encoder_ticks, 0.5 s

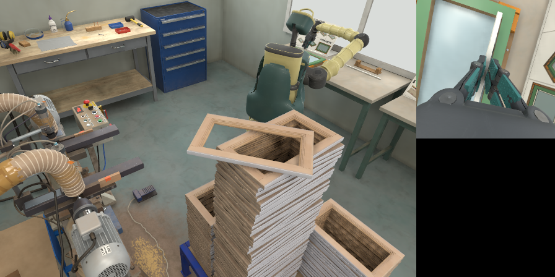R joints 112 22 77 89 111 65 -1, 806 109 95, 15 33 -93, 91 -41 0, 10. Torso joints 405. Base. Camera -2038 -637 1153, 66 43 -62, 55 -83 0
3318,2301,2929,3066,3307,2788,2032,10,405,0,0,2048

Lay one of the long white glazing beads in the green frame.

3314,2299,2929,3063,3302,2783,2033,0,405,0,0,2048
